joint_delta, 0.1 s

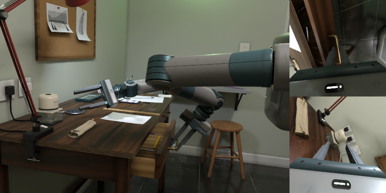R joints 72 36 -84 73 -28 4 50, 897 -117 840, 73 66 -17, 49 -33 81, 70. L joints 86 -11 -114 114 50 -93 43, 454 -142 674, 55 0 -84, -84 0 -55, 20. Torso joints 541. Base. Camera 363 920 1072, 21 -96 -18, -97 -22 5

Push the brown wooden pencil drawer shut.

R501500499500500500501500 L517500452445417507485502
